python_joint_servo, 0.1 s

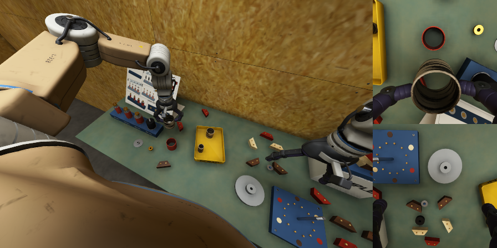R joints 108 28 -98 112 -85 14 84, 357 -201 262, 0 0 -100, 0 100 0, 126, tips 0 -74 146, 0 74 147. L joints 101 38 -115 99 -71 5 89, 398 301 166, 0 0 -100, -49 87 0, 50, tips 0 35 135, 0 -32 131. Torso joints 638. Base. Head 28 51. Camera 84 36 651, 55 29 -78, 47 -88 0
right.servo_j([1.877, 0.488, -1.708, 1.952, -1.476, 0.247, 1.457])
right.gripper.move(0.126)
right.move_thumb(0.000, -0.074, 0.146)
right.move_index(0.000, 0.074, 0.147)
left.servo_j([1.763, 0.663, -2.009, 1.726, -1.235, 0.093, 1.556])
left.gripper.move(0.050)
left.move_thumb(0.000, 0.035, 0.135)
left.move_index(0.000, -0.032, 0.131)
torso.move(0.638)
base.move(0.000, 0.000, 0.000)
head.move(0.488, 0.898)

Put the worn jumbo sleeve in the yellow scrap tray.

right.servo_j([1.871, 0.489, -1.711, 1.953, -1.473, 0.242, 1.458])
left.servo_j([1.738, 0.520, -1.976, 1.721, -1.227, 0.088, 1.733])
left.gripper.move(0.035)
left.move_thumb(0.000, 0.027, 0.133)
left.move_index(0.000, -0.021, 0.128)
torso.move(0.640)
